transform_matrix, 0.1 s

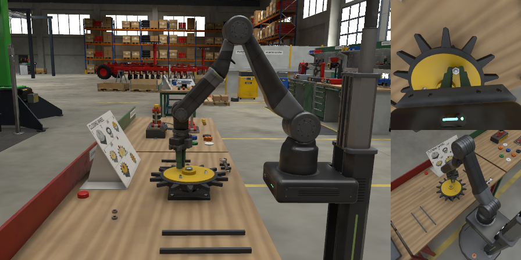R 524 -52 97, 0 0 -100, -48 -87 0, 16. Base. Camera 491 1293 510, -2 -98 -19, -100 2 1
matrix: 0.875 -0.485 0.002 0.524 -0.485 -0.875 0.001 -0.052 0.001 -0.002 -1.000 0.097; gripper: 0.016
base: 0.000 0.000 0.000

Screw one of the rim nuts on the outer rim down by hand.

matrix: 0.691 -0.722 0.001 0.524 -0.722 -0.691 0.001 -0.052 0.001 -0.001 -1.000 0.097; gripper: 0.000
